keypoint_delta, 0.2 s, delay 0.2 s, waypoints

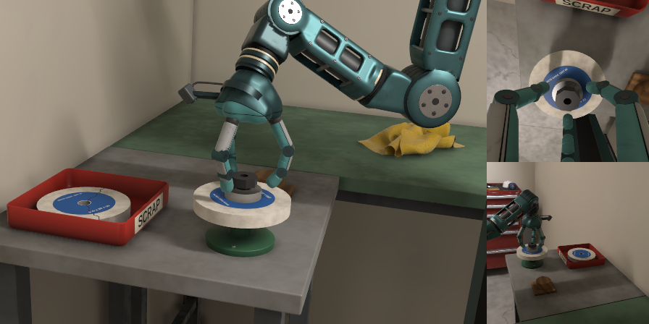R 20 324 931, 0 100 0, 57 0 82, 68, tips 0 -42 153, 37 21 153, -37 21 152. Base. Camera 434, 2 31 95, 100 -6 0

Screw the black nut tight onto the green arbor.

R501501500508501509492501492t500506500i495497500m504497500 B500500500
